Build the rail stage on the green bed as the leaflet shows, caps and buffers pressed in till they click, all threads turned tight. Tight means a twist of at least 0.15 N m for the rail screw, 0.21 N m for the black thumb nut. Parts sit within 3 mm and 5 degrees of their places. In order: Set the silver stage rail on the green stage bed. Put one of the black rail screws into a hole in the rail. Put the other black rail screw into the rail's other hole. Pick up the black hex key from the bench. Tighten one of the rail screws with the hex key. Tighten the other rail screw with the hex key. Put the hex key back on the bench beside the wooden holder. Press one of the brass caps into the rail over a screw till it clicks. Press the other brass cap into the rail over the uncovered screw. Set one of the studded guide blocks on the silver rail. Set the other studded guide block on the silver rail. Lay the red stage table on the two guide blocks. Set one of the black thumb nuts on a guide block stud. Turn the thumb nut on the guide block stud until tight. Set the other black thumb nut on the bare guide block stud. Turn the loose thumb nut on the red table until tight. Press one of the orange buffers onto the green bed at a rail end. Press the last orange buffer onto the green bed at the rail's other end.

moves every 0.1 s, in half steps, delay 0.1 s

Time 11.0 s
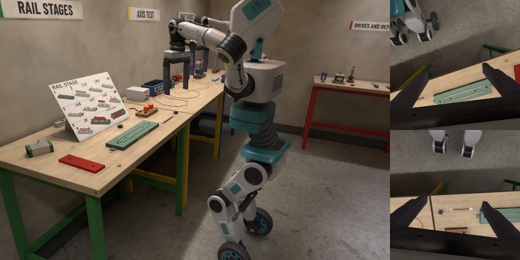C522 R508567633500600500446500416128e566513680 L483572546500600500446500416128e531518490

hold
R500494500 L500496500
R500482500e500482500 L500482500e500482500
R500466500e500464500 L500466500e500464500
R500456500e500456500 L500454500e500456500
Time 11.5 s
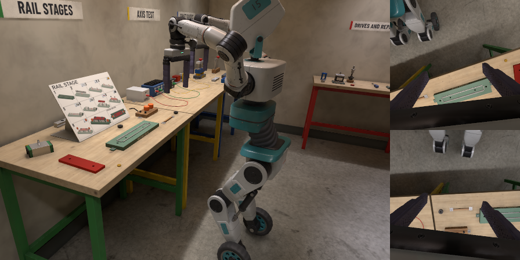C522 R508564633500600500446500416128e566511680 L482569546500600500446500416128e531517490

R500448500e501456497 L500448500e501456502
R500454500e499458498 L500454500e501458502
R500460500e500460500 L500460500e500460500
R500460500e500460500 L500460500e500460500
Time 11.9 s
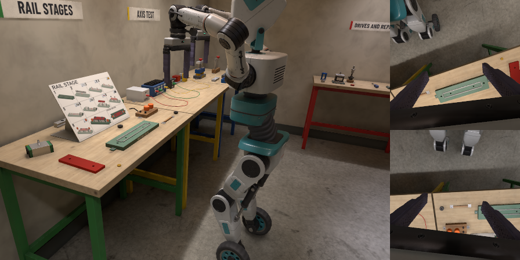C522 R508555633500600500446500416128e566501680 L483560546500600500446500416128e531507491

R500460500e500460500 L500460500e500460500
R500470500e499462503 L500470500e499462498
R500484500e498474505 L500484500e498474496
R500496500 L500496500
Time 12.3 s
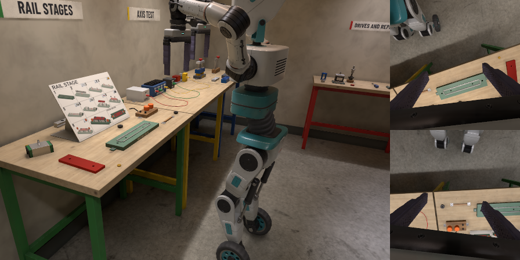C522 R508546633500600500446500416128e566493680 L483551546500600500446500416128e531498490

hold
hold
hold
hold
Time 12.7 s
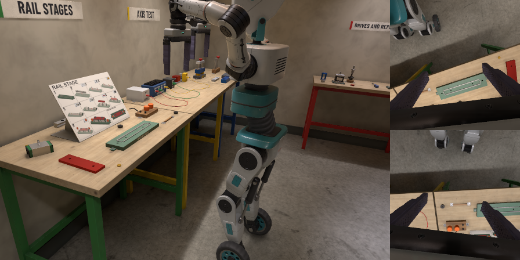C522 R508546633500600500446500416128e565491680 L483551546500600500446500416128e531497490

B500500505
B500500518
B500500534
R498500496 L501500497 B500500547
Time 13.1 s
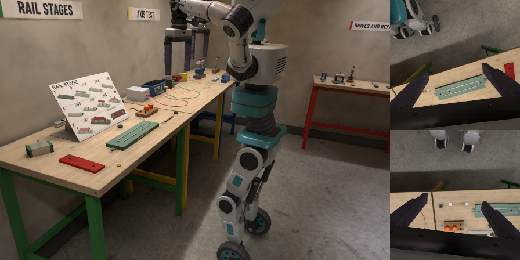C522 R507546632500600500448500415128e564491680 L484551544500600500448500415128e534497489

B500500558
L501500497 B500500566
B500500569
B500500567
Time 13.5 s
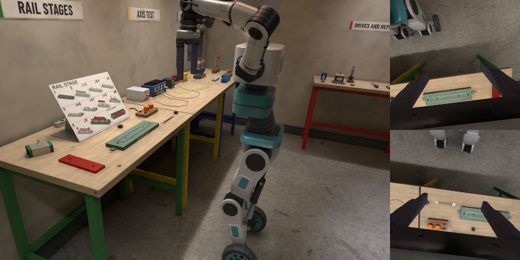C522 R501546614500600500466500406128e549492673 L496551523500600500466500406128e552497480

B500500563
B500500555
B500500543
B500500528
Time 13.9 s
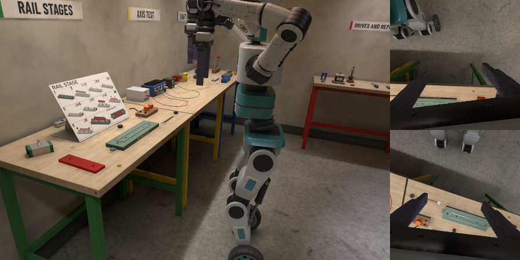C522 R499546596500600500483500401128e534492663 L511551506500600500483500401128e575498474

L499500503 B500500513
R499500503 L497500503 B502500506
B508500511
B515500523
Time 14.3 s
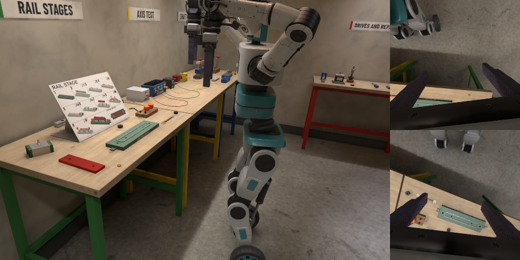C522 R499546593500600500488500401128e530491660 L514551503500600500488500401128e582497474

B521501534
L499502498 B527501543
R501500497 L501500497 B532501552
B536502560
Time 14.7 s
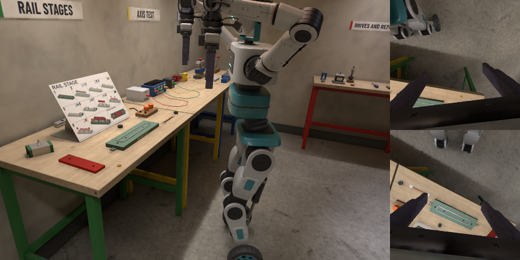C522 R489546583500600500499500400128e515491654 L514551495500600500499500400128e585497474

B540503566
B544503571
B546503574
L500500500 B547503577
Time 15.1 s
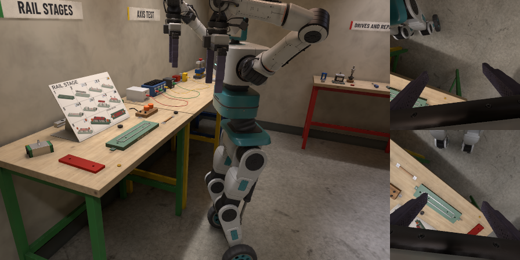C522 R475546562500600500520500402128e487491638 L518551482500600500520500402128e591497475

L502500499 B548503578
B547504577
B546504575
B544503572
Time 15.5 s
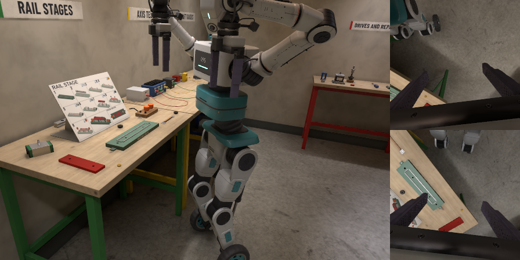C522 R465546535500600500543500410128e458491612 L526551467500600500543500410128e598498479

B541502567
B537502560
B533502553
B527501545
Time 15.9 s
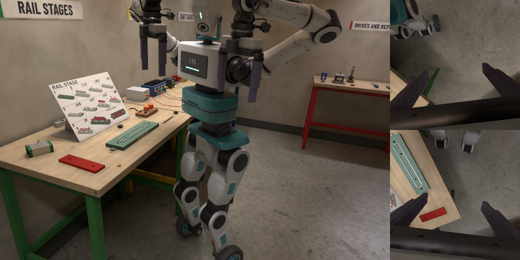C522 R461546511500600500560500420128e439491584 L534551457500600500560500420128e603498483

L500500500 B522501536
B516501526
B510500516
R499500503 L498500501
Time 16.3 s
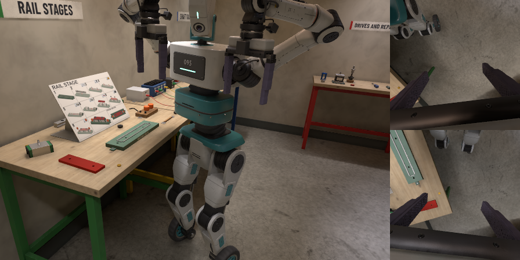C522 R461546500500600500567500426128e431491567 L539551453500600500567500426128e606497485

hold
hold
hold
hold
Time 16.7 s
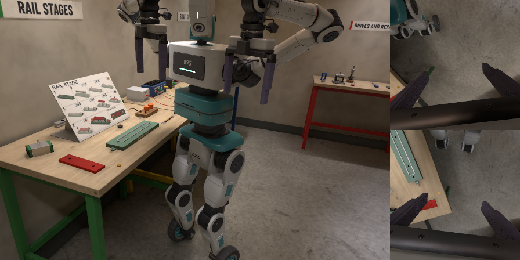C522 R461546499500600500568500427128e430491566 L539551453500600500568500427128e606497486

hold
hold
hold
L500504496
L503514488
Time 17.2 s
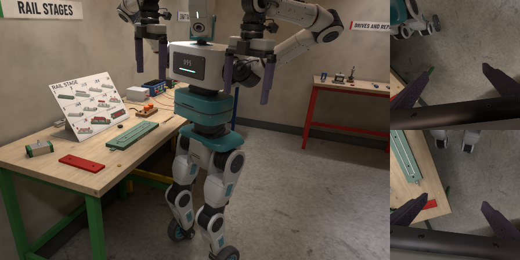C522 R461546499500600500568500427128e430491566 L539551452500600500568500427128e606497486

L506526478501502502500e508528477
L508538466501504502500e511542465
L508552457501506502500e510552457
L507566454501506502500e508564453
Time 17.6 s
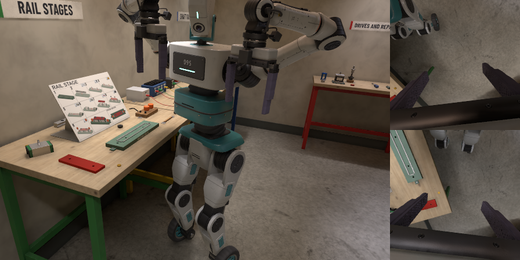C522 R461546499500600500568500427128e430492566 L541558447499600501566501425128e607503481

L502580454500508500500e504574448
L494590455500510500500e499582446
L485598459500512500500e492590445
L479602465499514498500e485594448
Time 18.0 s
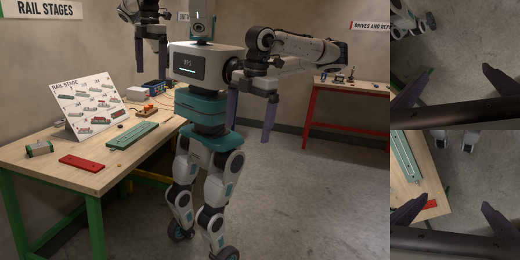C522 R461546499500600500568500427128e430492566 L540577437498600502561503421128e608519470

L471604473499516498500e479590455
L463600483499518498500e472586460
L457590490497518499500
L457580496497516499500
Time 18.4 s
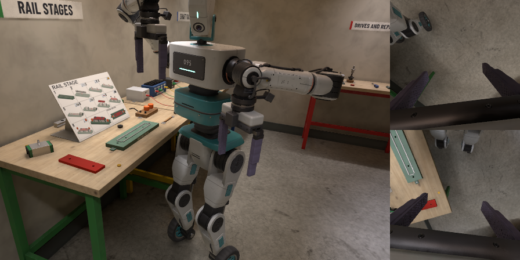C522 R461546499500600500568500427128e430491566 L533599431500600502550502414128e603539459

L460568502497514499500e470560480
L463554505496514502500
L469538504496512502500
L480524504
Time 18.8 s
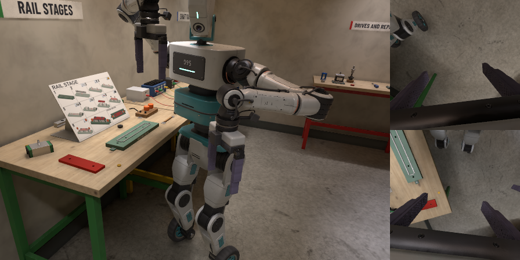C522 R461546499500600500568500427128e430492566 L524613432500600500540500409128e596553454

L492510501
hold
L500500500
hold
R500500500500500500460
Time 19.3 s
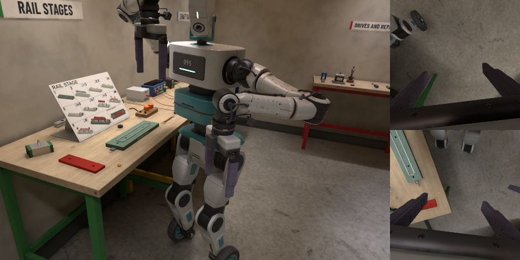C522 R461546499500600500568500427128e430491566 L523615432500600500539500408128e594557453

R492490508500500500460 L500500500500502500500
R478472520500498500460
R456476540500496500500 L500500500500500500500
R437496561501492502460
